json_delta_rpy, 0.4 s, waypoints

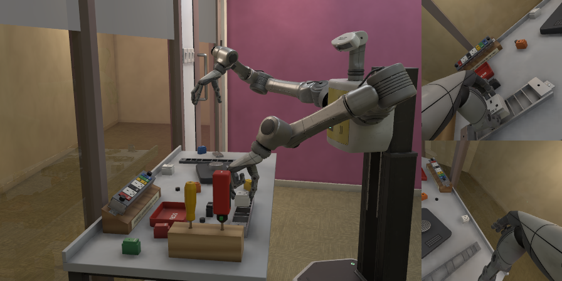R 633 -300 1094, 0 0 -100, 99 17 0, 104, tips 9 -10 133, 25 112 135, 7 113 135, -11 113 131. L 610 404 878, -3 4 -100, -96 29 4, 40, tips 14 -22 134, 26 -78 135, 7 -78 135, -11 -47 60. Base. Camera 860 1656 1325, -12 -97 -21, -99 12 -2

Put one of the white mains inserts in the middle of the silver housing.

{"right": {"position": {"x": 0.0, "y": 0.1, "z": 0.1}, "rotation": {"roll": 0.1, "pitch": 0.0, "yaw": 0.0}}, "left": {"position": {"x": -1.4, "y": -0.1, "z": -12.8}, "rotation": {"roll": 2.3, "pitch": 1.1, "yaw": 0.5}, "grip": 0.24, "thumb": {"thumb_x": 1.0, "thumb_y": -18.0, "thumb_z": -4.0}, "index": {"index_x": -1.0, "index_y": 8.8, "index_z": -1.9}, "middle": {"middle_x": 0.1, "middle_y": 7.9, "middle_z": -2.0}, "ring": {"ring_x": 0.0, "ring_y": 0.6, "ring_z": 0.1}}}
